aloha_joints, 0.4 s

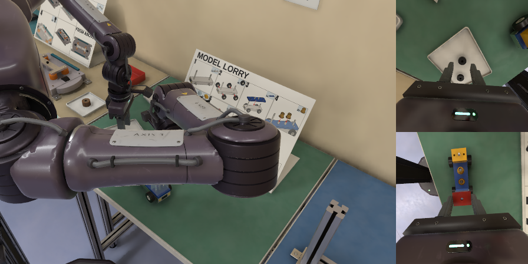R joints 95 32 -113 120 -58 -2 71, 347 -38 110, -5 22 -97, 97 24 0, 43. L joints 95 59 -123 125 -64 -15 116, 338 236 61, 0 0 -100, -58 -81 0, 40. Torso joints 827. Base. Camera 125 -615 807, 37 65 -67, 88 -47 4
[1.650, 1.038, -2.153, 2.181, -1.111, -0.257, 2.018, 0.37, 1.666, 0.558, -1.969, 2.103, -1.010, -0.038, 1.247, 0.39, 0.827, 0.000, 0.000, 0.000]

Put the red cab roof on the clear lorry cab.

[1.650, 1.039, -2.153, 2.181, -1.111, -0.257, 2.018, 0.37, 1.642, 0.552, -1.983, 2.085, -0.995, -0.058, 1.228, 0.30, 0.827, 0.000, 0.000, 0.000]
